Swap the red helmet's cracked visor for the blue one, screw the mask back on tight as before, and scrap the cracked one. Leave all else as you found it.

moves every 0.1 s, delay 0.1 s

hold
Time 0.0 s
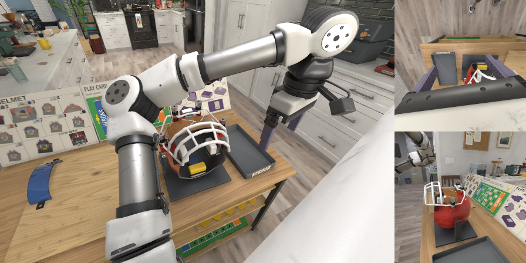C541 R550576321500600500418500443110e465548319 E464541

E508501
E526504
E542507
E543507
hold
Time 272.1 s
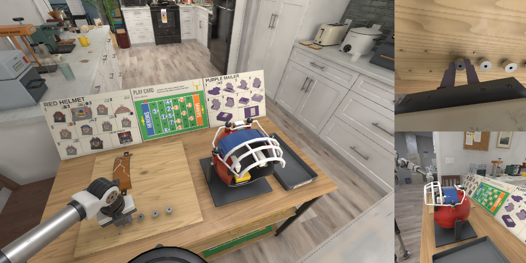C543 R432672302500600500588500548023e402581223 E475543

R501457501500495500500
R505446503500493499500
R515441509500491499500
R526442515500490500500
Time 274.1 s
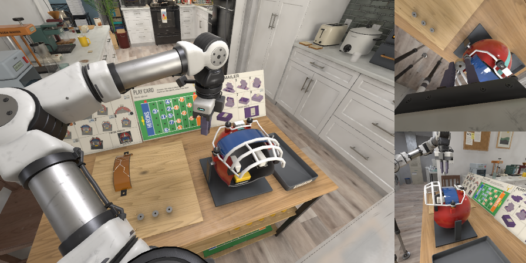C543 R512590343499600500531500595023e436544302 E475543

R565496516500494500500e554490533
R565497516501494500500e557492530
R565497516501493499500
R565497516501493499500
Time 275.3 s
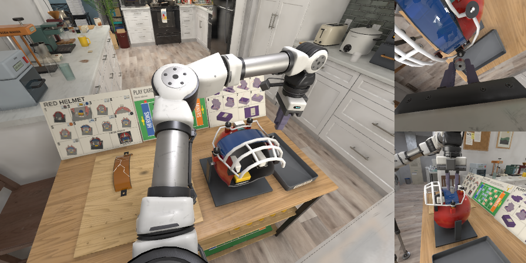C543 R571601356500600500511500599023e487547323 E475543

hold
hold
R500501500
R500503501
R500506501
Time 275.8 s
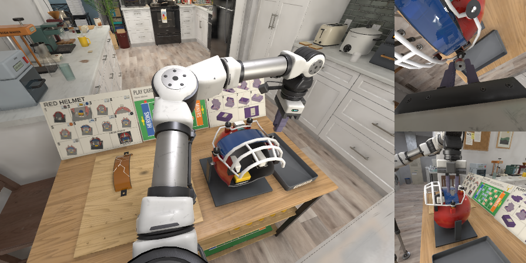C543 R571603356500600500511500599023e487548324 E475543

R500506501
R500506500
R499506500
R499506500
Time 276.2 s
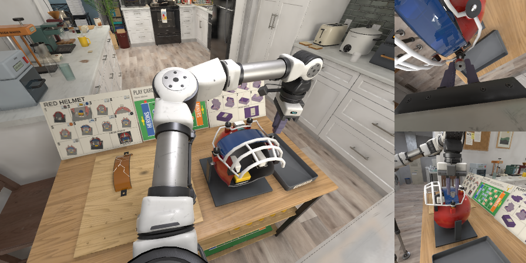C543 R571606357500600500511500599023e487549324 E475543

R500506500
R500506500e499506502
R500506500
R500506500
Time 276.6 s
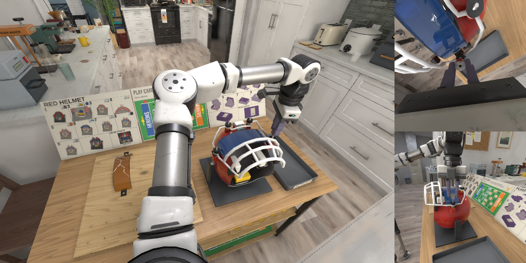C543 R571608357500600500511500599023e487550325 E475543

R500506500
R500506500
R500506500
R500505500
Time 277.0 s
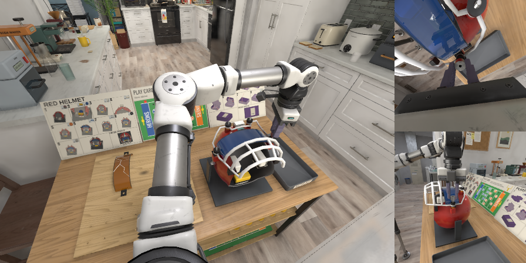C543 R571611357500600500511500599023e486551325 E475543

hold
hold
R499501500500524500500
R499501500500548500500
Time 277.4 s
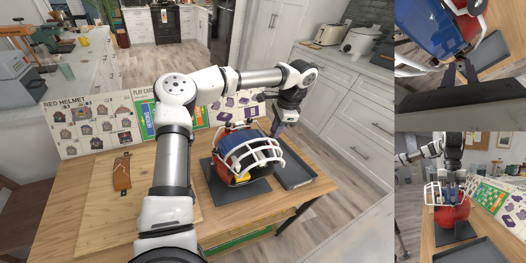C543 R571611357500600500514500599023e486552325 E475543

R500501500500560500500
R500501500500561500500
R500501500500562500500
R500501499500562500500
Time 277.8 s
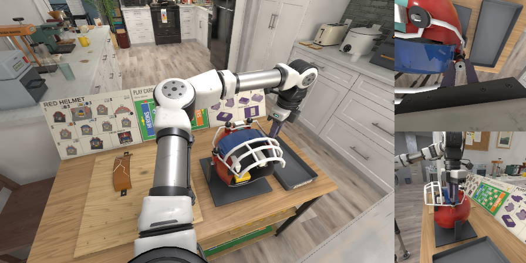C543 R571611357500600500583500556022e486556326 E475543

R499501499500562500500
R499501499500561501500
R499501499500561501500
R499501499500562500500
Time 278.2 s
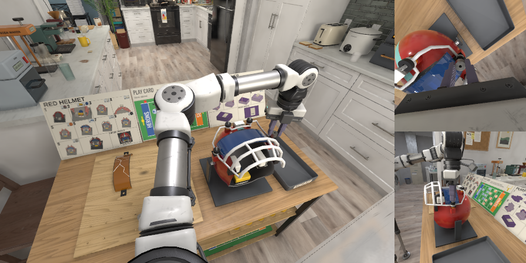C543 R571611357500600500596500473022e486559327 E475543

R499501499499562501500
R498501499499561501500
R498501499499561501500e500511502
R498501499500562501500
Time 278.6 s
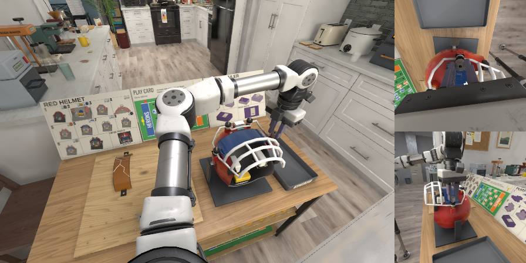C543 R571611357501600500541500409022e486562328 E475543

R498501500500562501500
R498501500500561501500
R498501500500561501500
R498501500500561501500
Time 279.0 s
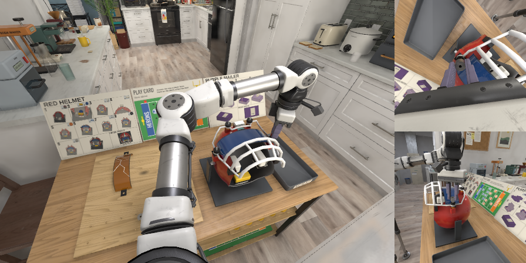C543 R571611357501600500456501410022e486565329 E475543

R498502500500562501500
R498502500500562501500
R498502501500561501500
R498502501500561501500
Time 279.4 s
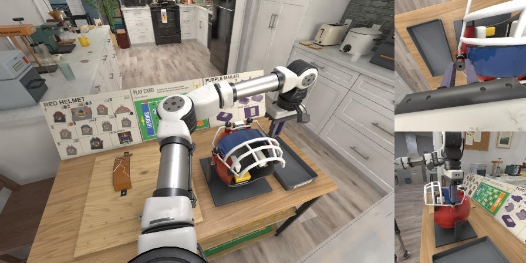C543 R571611357501600500403501477022e486567329 E475543

R499502501500561501500
R499502501500562501510e502507501
R499502501500562501509
R499502501500557501500
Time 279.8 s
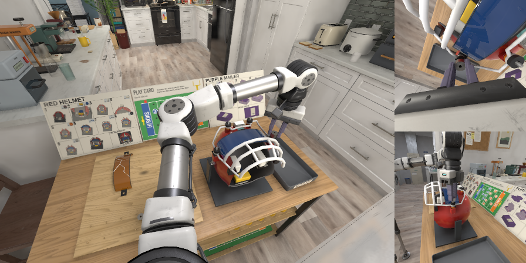C543 R571611357501600500420501560022e486569329 E475543

R499502500500537500500
R500500499500515500500
hold
hold
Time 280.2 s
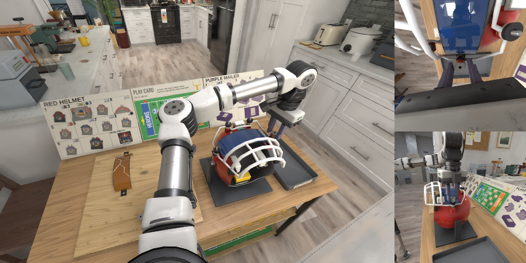C543 R571612357500600500453500588031e486570329 E475543

hold
hold
R501500500500475500500
R501500500500451500500
R501499501500439500500
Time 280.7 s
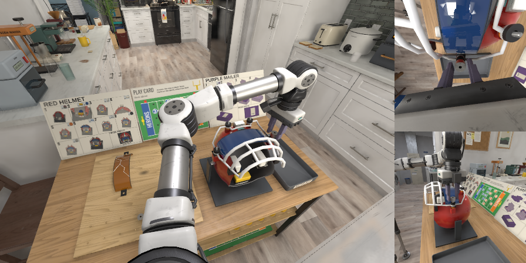C543 R571612357500600500443500582031e487570329 E475543

R500499501501439500500
R500500500501438500500e500499500
R500500499500438500500
R500500500500438500500
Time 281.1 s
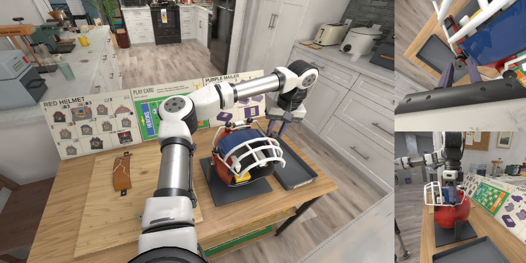C543 R571612357500600500400500497031e487568329 E475543

R500500500500439500500
R500500500500439499500
R500500500500438499500
R500500500500438500500
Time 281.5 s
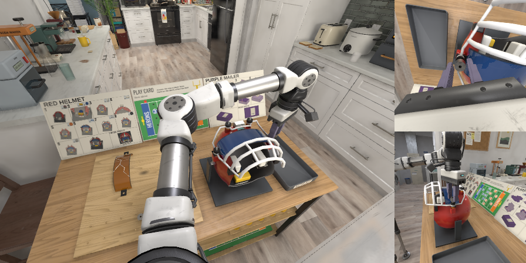C543 R571612357500600500430500429031e486567329 E475543

R500500500500438500500
R500500500501438500500
R499500500501438500500
R500499500500439500500e500496499
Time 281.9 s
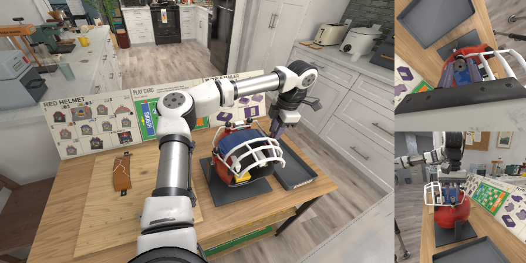C543 R571612357500600500511500401031e486564328 E475543

R500500500500439500500
R500500500500439500500
R500500500500438500500
R500499500500438500500
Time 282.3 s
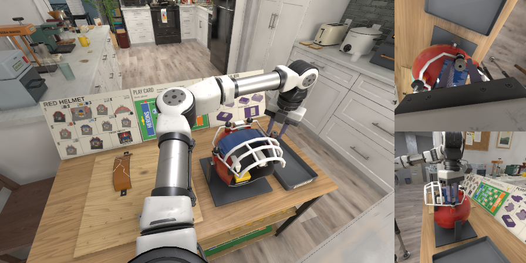C543 R571611357500600500584500445031e486561328 E475543

R500500501501438500500
R500500501501438500500
R500500500500438500500
R500500500500439499500
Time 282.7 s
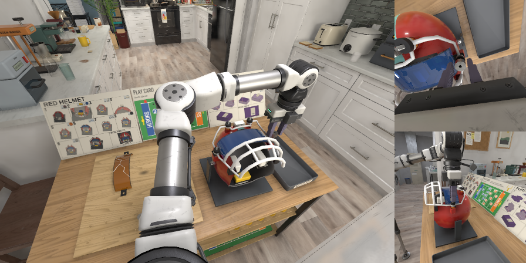C543 R571611357500600500595500531031e486557327 E475543

R500500500500439500469e500493498
R500500500500438500500
R501499499500442500500
R500500500500463500500
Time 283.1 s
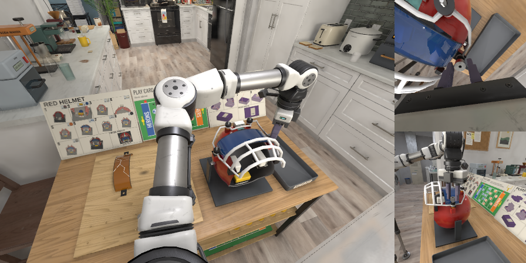C543 R571612357500600500537500593031e486554326 E475543

R500500500500486500500
hold
hold
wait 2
R500500500500524500500
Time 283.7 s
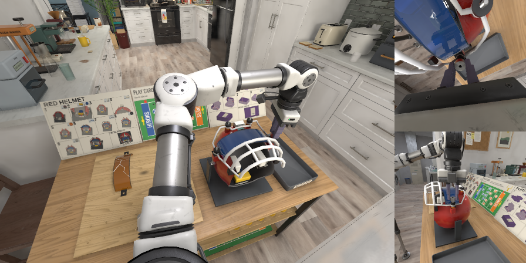C543 R571612357500600500505500600023e487552325 E475543

R500500500500549500500
R500500500500561500500
R500500500500561500500
R500500500500561500500
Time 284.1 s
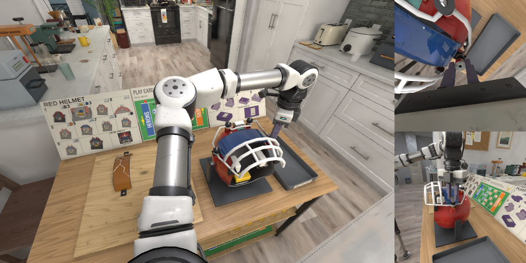C543 R571612357500600500557500582023e486555326 E475543

R500500500500562500500
R500500500500562500500
R500500500500562500500
R500500500500562500500
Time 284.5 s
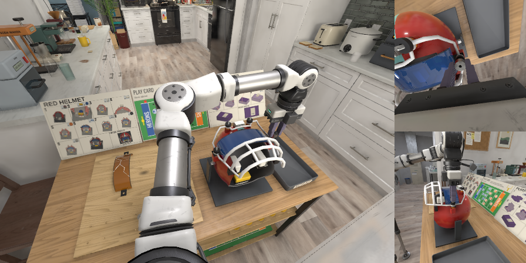C543 R571612357500600500600500509023e486559327 E475543

R500500500500562500500e501511503
R500500500500561501500
R500500500500561501500
R500500500500562500500
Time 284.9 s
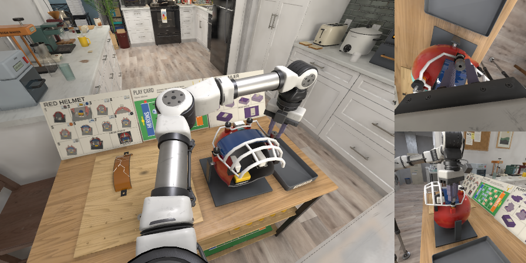C543 R571612357500600500570500429023e486563328 E475543

R500500500500562500500
R500500500500562500500
R500500500499562500500
R500501500500562500500
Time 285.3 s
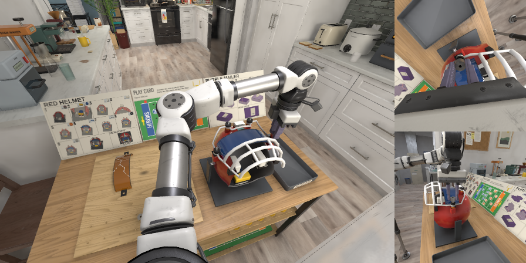C543 R571612357500600500489500401023e486565329 E475543

R500501500500561500500
R500501500500561501500
R500501500500562501500e502508501
R500501500500562500500
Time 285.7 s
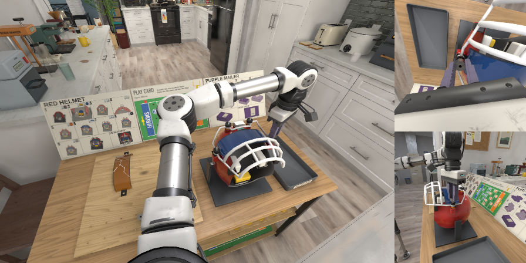C543 R571612357500600500417500445023e486567329 E475543

R500501500499562500500
R500501500499562501500
R500501500500562501510
R500501500500562500508
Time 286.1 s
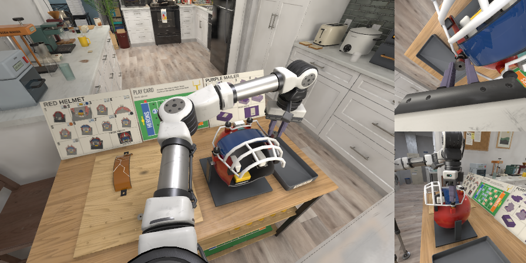C543 R571611357500600500405500530023e487569329 E475543

R500501500500557500500
R500501500500537500500
R500501500500515500500
hold
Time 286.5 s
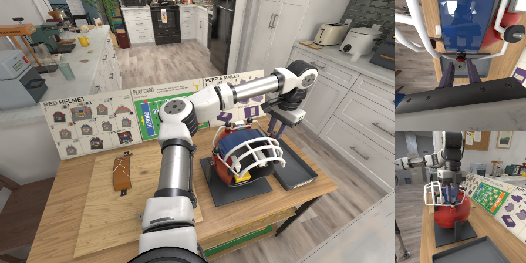C543 R571612357500600500451500587033e487570329 E475543

hold
hold
hold
R500500500500475500500
R500499500500451500500
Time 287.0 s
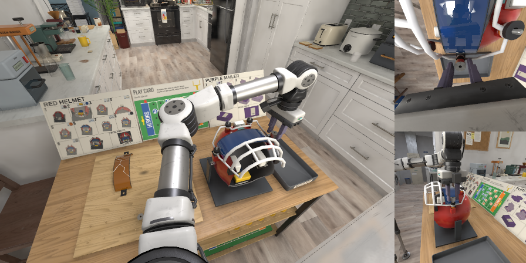C543 R571612357500600500453500588031e487570329 E475543

R500499500500439500500e500499500
R500500500500439500500
R500501500500438500500
R500500500500438500500
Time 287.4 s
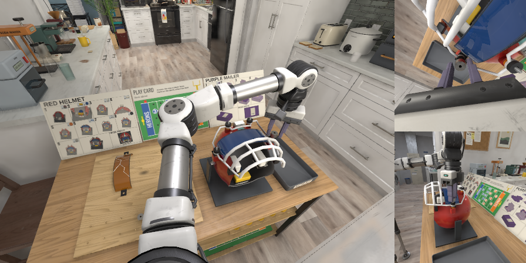C543 R571612357500600500405500530031e487569329 E475543

R500499500500438500500
R500500500500439500500
R500500500500439500500
R500500500500438500500
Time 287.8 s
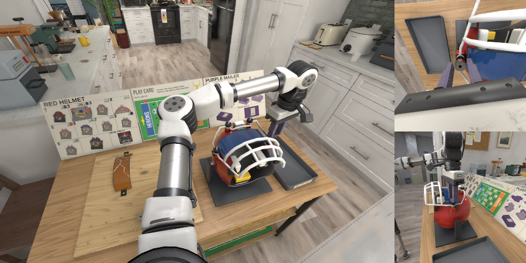C543 R571612357500600500416500445031e487567329 E475543

R500499500500438500500e500499500
R500500500500438500500
R500501500501438500500
R500500500501439500500
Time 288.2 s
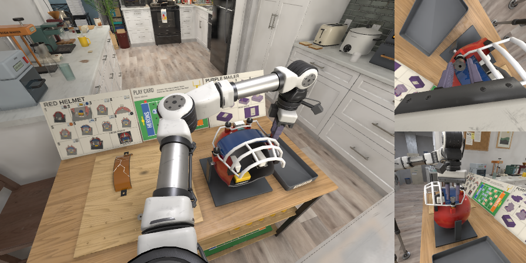C543 R571612357500600500489500401031e486566329 E475543

R500500500500439500500
R500499500500438500500
R500500500500438500500
R500500500501438500500
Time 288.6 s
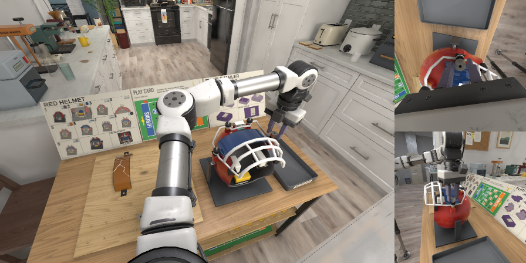C543 R571612357500600500577500437031e486562328 E475543

R500500500501439500500
R500500500500439500500
R500500500500438499500
R500499500500438500500
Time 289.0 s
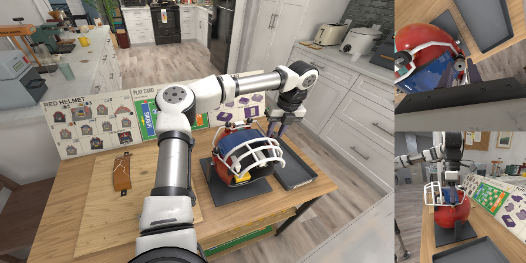C543 R571612357500600500600500508031e486559327 E475543

R500500500500438500500
R500499500500439500469
R500500501501439500500e501493498
R500500500500442500500
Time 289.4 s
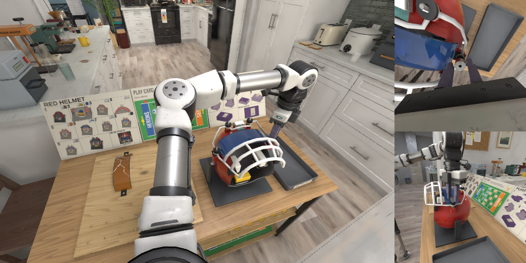C543 R571612357500600500557500582031e486555326 E475543

R500500500500463500500
R500499500500485500500
hold
hold
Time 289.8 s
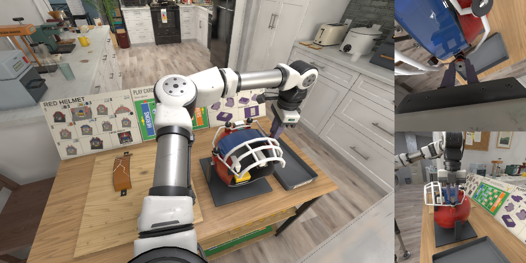C543 R571612357500600500505500600022e486553326 E475543

hold
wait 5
R500498500500525500500
R500499500500549500500
R500499500500561500500
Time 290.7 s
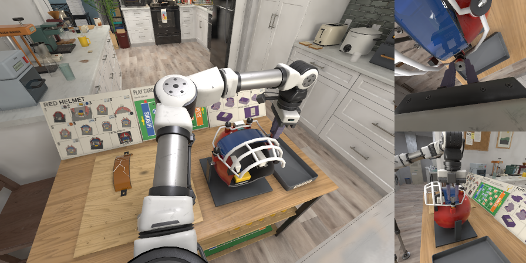C543 R571612357500600500517500599022e486554326 E475543

R500499500500561500500
R500499500500562500500
R500499500500562500500
R500499500500562500500
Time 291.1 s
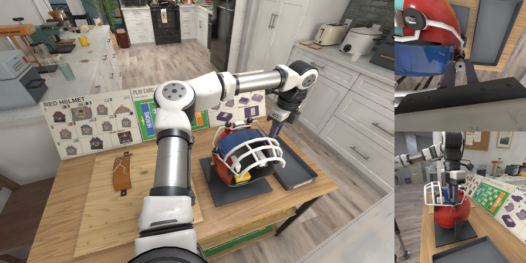C543 R571612357500600500586500550022e486558327 E475543

R500499500500561500500
R500499500500561501500
R500499500500562501500
R500499500500562501500
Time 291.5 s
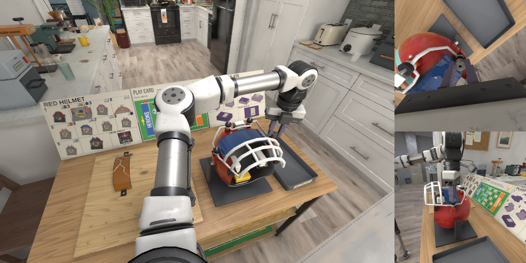C543 R571612357500600500594500466022e486561328 E475543

R500499500500562500500
R500499500500562501500e502510502
R500499500500562501500
R500499500500561500500
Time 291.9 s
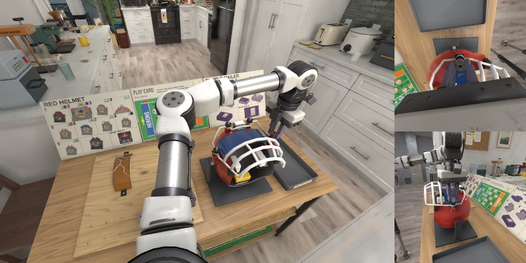C543 R571612357500600500532500405022e486564328 E475543

R500499500500561500500
R500499500500562500500
R500499500500562501500
R500499500500562501500
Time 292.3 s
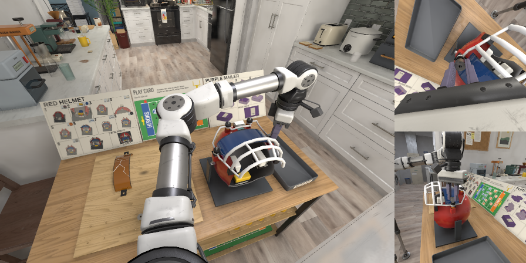C543 R571612357500600500448500415022e486567329 E475543

R500500500500562501500
R500500500500562501500
R500500500500561501500
R500500500500561501500
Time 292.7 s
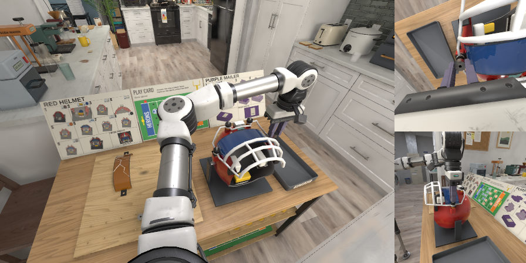C543 R571612357500600500401501487022e486568329 E475543

R500500500500562501510e503505501
R500500500500562501509
R500500500500558501500
R500500500500537501500
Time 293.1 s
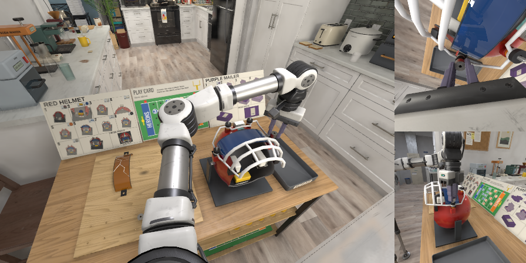C543 R571612357501600500426500568022e487570329 E475543

R500500499500515500500
hold
R500500500
hold
